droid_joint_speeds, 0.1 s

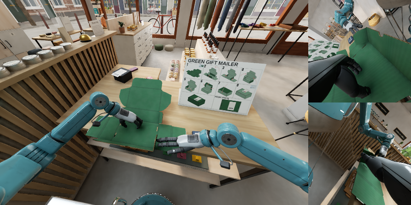R joints 45 49 -62 120 80 -50 -35, 360 -76 829, 0 21 -98, 5 98 21, 29, tips 55 104 75, 27 144 97, 5 152 103. L joints 35 38 -28 107 73 -81 -50, 451 176 838, 9 0 -100, -9 100 -1, 52, tips 15 -13 124, 21 -81 125, 4 -80 125. Torso joints 270. Base. Head 8 45. Camera 161 10 1328, 70 10 -70, 14 -99 0

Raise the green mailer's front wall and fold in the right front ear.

[0.20, -0.42, -0.09, -0.34, 0.13, -0.22, -0.26, 0.69, 0.000, 0.000, 0.000, 0.000, 0.000, 0.000, -0.013, 0.008, -0.006, 0.00, 0.00, 0.00, 0.00, 0.00, 0.00, 0.00, 0.44, 0.000, 0.000, 0.000, 0.000, 0.000, 0.000, 0.000, 0.000, 0.000, 0.000, 0.000, 0.000, 0.00, 0.00, 0.00]
